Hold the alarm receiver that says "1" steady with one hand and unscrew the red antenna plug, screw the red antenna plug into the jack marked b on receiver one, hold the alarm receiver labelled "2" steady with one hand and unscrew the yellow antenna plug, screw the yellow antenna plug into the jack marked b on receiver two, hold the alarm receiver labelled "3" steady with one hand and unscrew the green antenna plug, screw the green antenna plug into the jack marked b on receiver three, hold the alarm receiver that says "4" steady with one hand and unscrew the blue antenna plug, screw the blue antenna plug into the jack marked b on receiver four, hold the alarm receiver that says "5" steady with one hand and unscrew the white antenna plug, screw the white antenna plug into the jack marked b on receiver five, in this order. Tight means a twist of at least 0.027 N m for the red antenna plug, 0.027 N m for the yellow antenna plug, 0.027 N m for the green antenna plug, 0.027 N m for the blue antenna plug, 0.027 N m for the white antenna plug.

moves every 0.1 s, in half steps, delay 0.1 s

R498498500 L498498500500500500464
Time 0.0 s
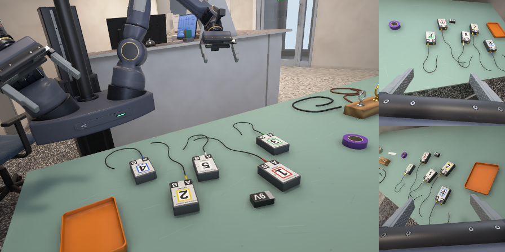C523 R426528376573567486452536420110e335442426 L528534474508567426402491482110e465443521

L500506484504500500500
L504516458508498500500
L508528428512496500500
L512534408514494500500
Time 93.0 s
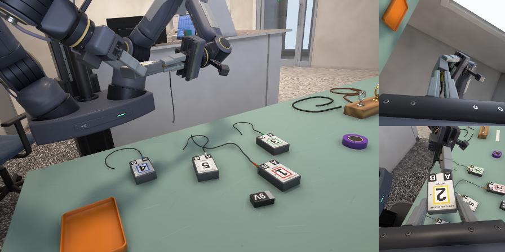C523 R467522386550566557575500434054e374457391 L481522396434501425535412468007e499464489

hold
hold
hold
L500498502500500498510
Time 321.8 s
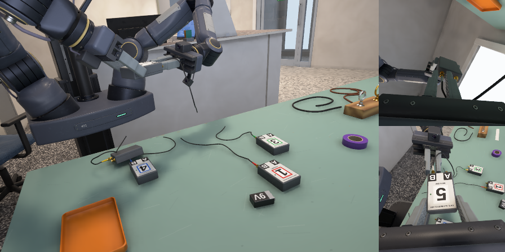C523 R467522386550566556575500434055e374457392 L476522402434500425567546442014e511477510

L496498500580500594500
L498500500580500592500
L498500502582500594500
L498498500580500592500
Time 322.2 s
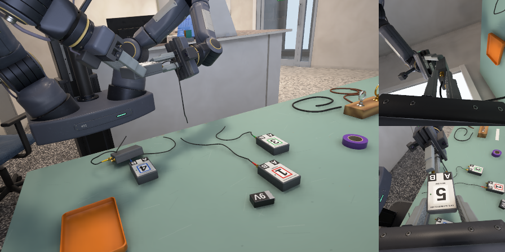C523 R467522386550566556575500434055e374457392 L475522402434500425514598488014e507472506

L496498500578500592500
L498498500580500592500
L498498502580500590500
L498498502580500592500
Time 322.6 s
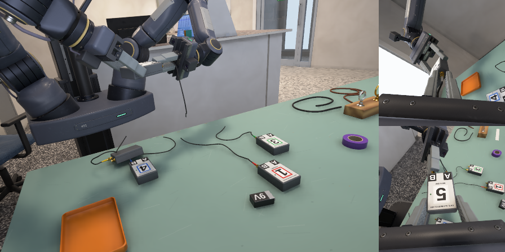C523 R467522386550566556575500434055e374457392 L475522402434500425452576543014e505468503

L496498500580500594500
L496500500580500592500
L498500500580500592500
L498498502580500592500
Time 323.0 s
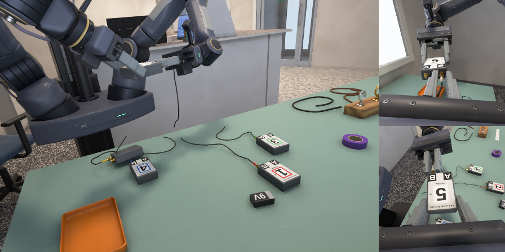C523 R467522386550566556575500434055e374457392 L475522402434500425425497566014e503466500

L498498502580500592500
L498498500580500592500
L498498500580500592500
L498498502582500592500
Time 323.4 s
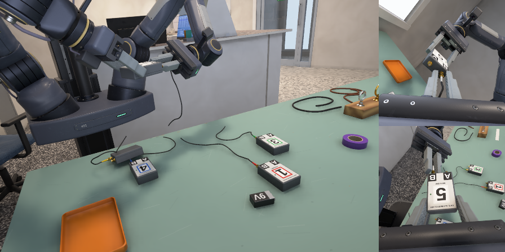C523 R467522386550566556575500434055e374457392 L475522402434500425455420540014e501464497

L496498502582500592500
L498498500580500592500
L498500500574500586500
L498500502564500574486
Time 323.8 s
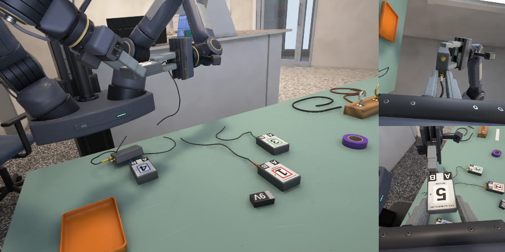C523 R467522386550566556575500434055e374457392 L475522402434500425518403485014e499463495

L496498502542500548500
L498498500520500520500
hold
L498498502500500500500
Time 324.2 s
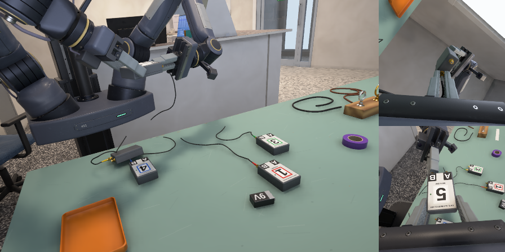C523 R467522386550566556575500434055e374457392 L475522401434500425538414466007e498462494

hold
hold
hold
L498498500466500462500
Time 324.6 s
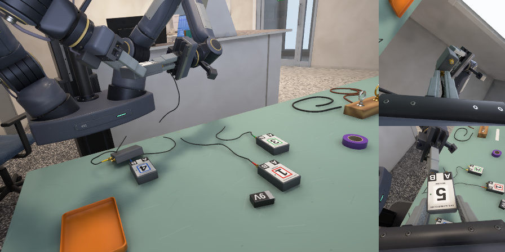C523 R467522386550566556575500434055e374457392 L475522402434500425538414466007e498462494

L498498500434500424500
L498498502420500410500e512512512
L498498502420500408500
L498498502420500408500
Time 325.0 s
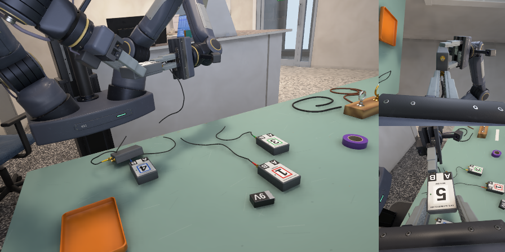C523 R467522386550566556575500434055e374457392 L475522402434501425479404517007e500463497

L498498500420500408500
L498500500418500408500
L498498502420500410500
L498498502420500408500
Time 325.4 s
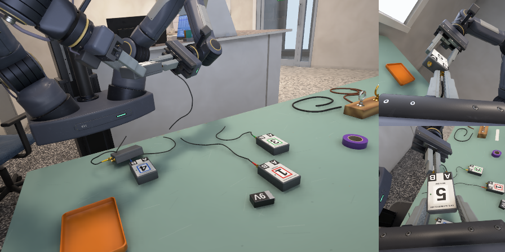C523 R467522386550566556575500434055e374457392 L475522401434500425431460560007e502465499

L498496502418500406500
L498498502420502408500
L498498502420502408500
L496498502418500408500e516518516
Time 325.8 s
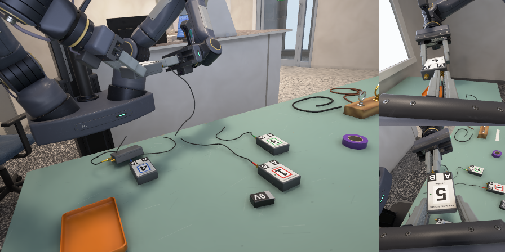C523 R467522386550566556575500434055e374457392 L475522401434501425434547558007e503467501

L496498502418500408500
L498498502418502406500
L498498502420502406500
L496498502420500406500
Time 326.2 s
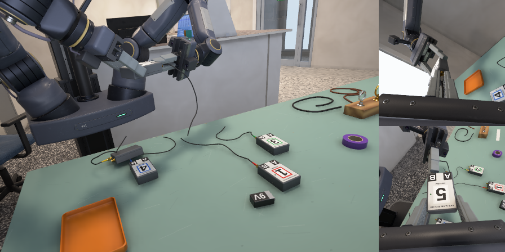C523 R467522386550566556575500434055e374457392 L475522401434500425486598513007e506470504

L496498502418500406500
L498498502418502406500
L498498502420502406500
L496498502420500408500
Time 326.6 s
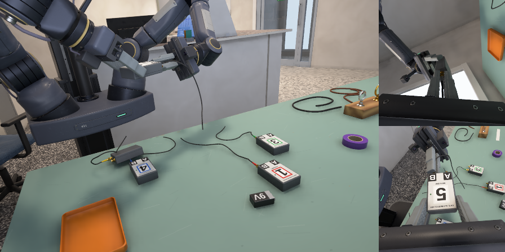C523 R467522386549566556575500434055e374457392 L475522401434500425549576457007e509474508

L496500502420500408500
L498500502432500422500
L498498502444500436510
L498498502466500460507
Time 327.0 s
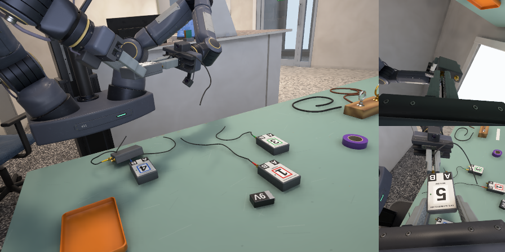C523 R467523386549566556575500434055e374457392 L475522401434500425575509434007e512479511

hold
hold
hold
hold
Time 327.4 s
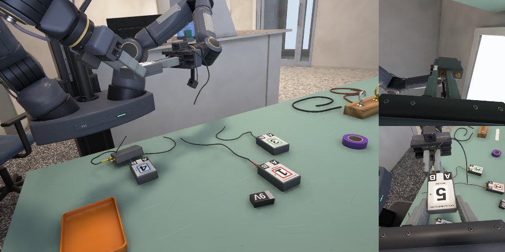C523 R467522386550566556575500434055e374457392 L475522402434500425575500434014e512480512

hold
hold
L498498500532500538500
L498498500564500576500
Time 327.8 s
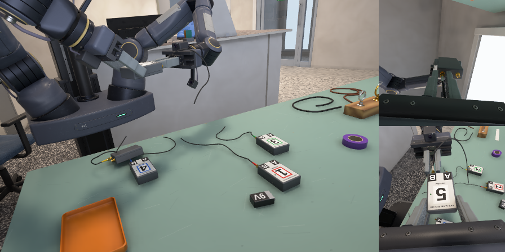C523 R467522386550566556575500434055e374457392 L475522402434500425575514435014e511479511

L496498500578500590500
L496500502582500592500
L498498502582500594500
L498498502580500592500
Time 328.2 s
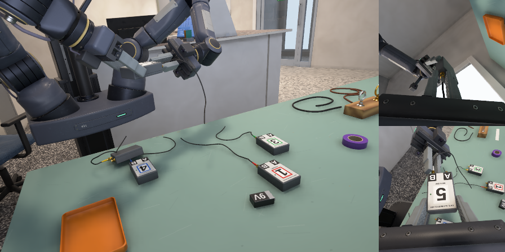C523 R467522386550566556575500434055e374457392 L475522402434500425540585466014e508473507

L498498500580500594500
L498498500580500594500
L498500500580500594500
L498500502582500594500
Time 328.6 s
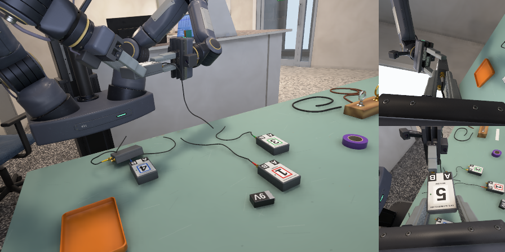C523 R467522386550566556575500434055e374457392 L475522401434500425474594522014e505469503

L498498502580500592500
L498498502580500592500
L498500500578500592500
L498498500582500594500
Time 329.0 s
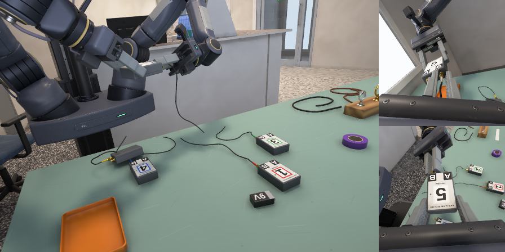C523 R467522386550566556575500434055e374457392 L475522402434500425429532563014e503467500

L498498500580500592500
L496498502580500592500
L496498502580500592500
L498498502582500594500
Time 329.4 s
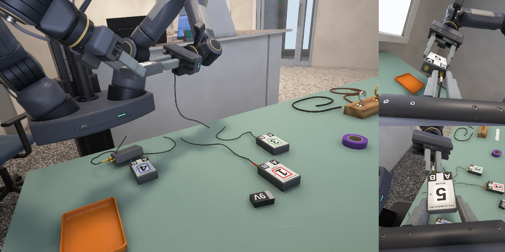C523 R467522386550566556575500434055e374457392 L475522401434500425437446556014e501464498

L498498500582500594500
L498500500578500590500
L498500502580500592500
L498498502578500590500
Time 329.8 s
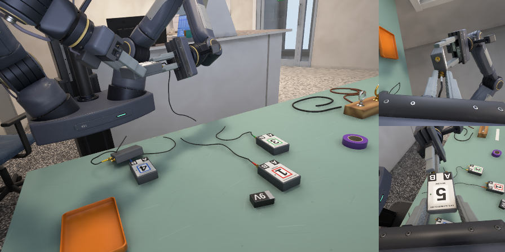C523 R467522386550566556575500434055e374457392 L475522401434500425492401507014e499463495

L498498502570500580500
L498498500556500564486
L498498500534500538500
hold
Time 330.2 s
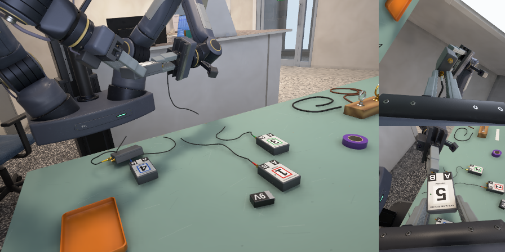C523 R467522386550566556575500434055e374457392 L475522401434500425537413467013e498462494

hold
L498498502500500500500
hold
hold
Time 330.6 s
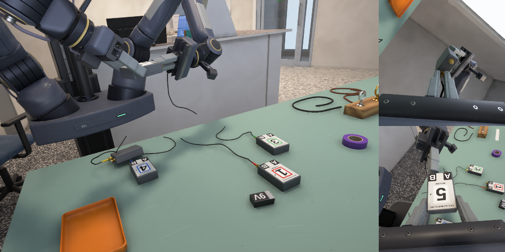C523 R467522386550566556575500434055e374457392 L475522401434500425538414467007e498462494

hold
L498498502466500462500
L498498502434500424500
L498498502420500408500e514510512
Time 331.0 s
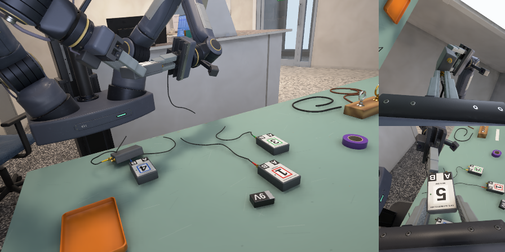C523 R467522386550566556575500434055e374457392 L475522401434500425513402488007e499462495

L498498500420500408500
L498500502418500406500
L498500502420500408500
L498498502418500408500
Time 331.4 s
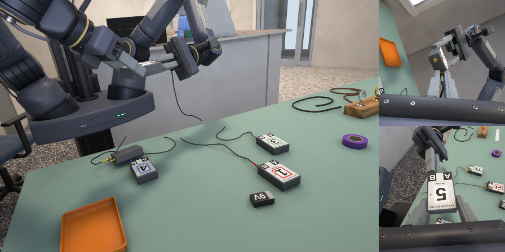C523 R467522386550566556575500434055e374457392 L475522401434500425451424543007e501464497

L498498502418502406500
L498498502420500408500
L498498500418500406500
L498498502420500408500
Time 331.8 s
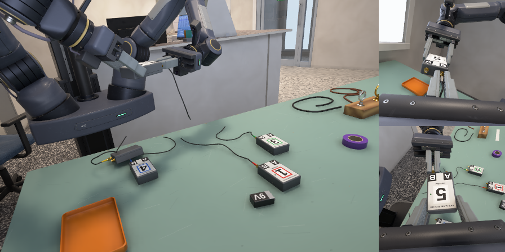C523 R467522386550566556575500434055e374457392 L475522401434500425425505566007e503466500

L498498502420500408500
L498498502420500408500
L498498502418502406500
L498498502418502406500
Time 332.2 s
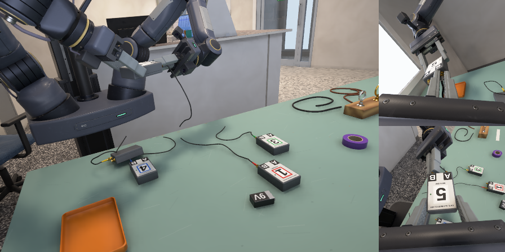C523 R467522386550566556575500434055e374457392 L475522401434500425456581539007e505468502

L496498502420500408500
L496498502420500408500e514522520
L498498502418500406500
L498498502418502406500
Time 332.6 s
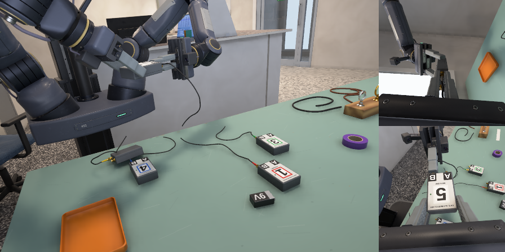C523 R467523386549566556575500434055e374457392 L475522401434500425519597483007e507472506

L498498502418500406500
L496498502420500408500
L498498502422500408500
L498498502430500418500
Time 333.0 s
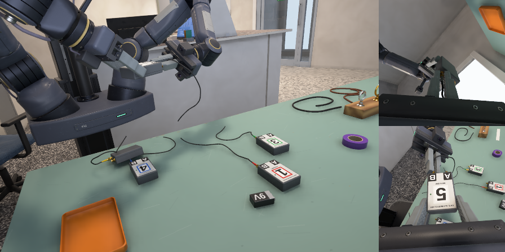C523 R467522386549566556575500434055e374457392 L475522401434500425569541440007e510477510

L498500502442500432510
L496498502466500462507
L498498502486500486500
hold
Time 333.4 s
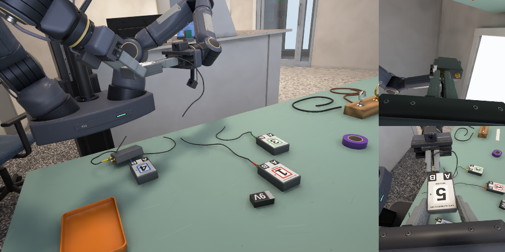C523 R467522386549566556575500434055e374457392 L475522401434500425575500434007e512480512

hold
hold
hold
hold
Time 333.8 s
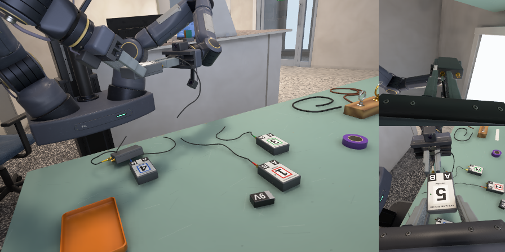C523 R467522386550566556575500434055e374457392 L475522401434500425575500434014e512480512

L496500500506500506500
L496500500534500536500
L498498500562500570500
L498498502578500590500
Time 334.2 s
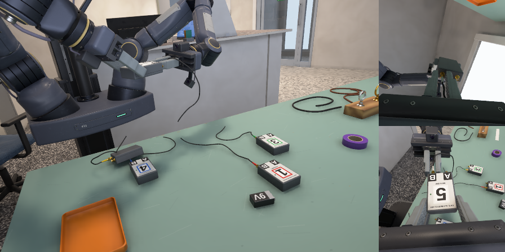C523 R467522386550566556575500434055e374457392 L475522401434500425571534438014e511477510

L498498502580500594500
L498498502580500594500
L498498500580500594500
L496498500580500592500
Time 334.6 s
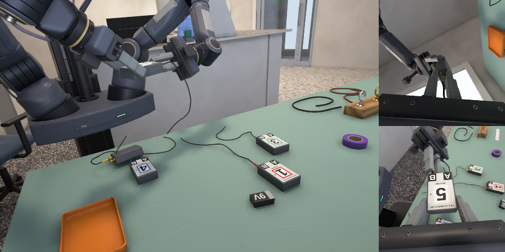C523 R467522386550566556575500434055e374457392 L475522401434500425523595480014e507472506

L496498500578500590500
L498500502580500592500
L498500502582500594500
L498498500582500594500
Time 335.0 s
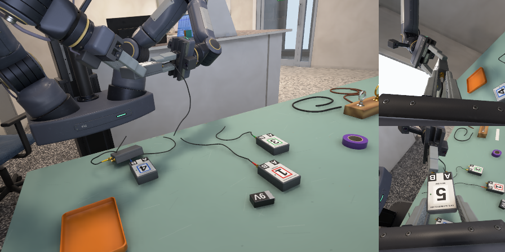C523 R467522386550566556575500434055e374457392 L475522401434500425460585535014e505468503

L498498500580500594500
L498500502578500592500
L498498502580500594500
L498498500580500592500
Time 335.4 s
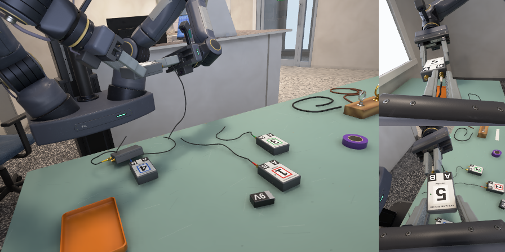C523 R467522386550566556575500434055e374457392 L475522401434500425425510566014e503466500

L498498500582500592500
L498498502578500590500
L498498502580500594500
L498498502580500592500
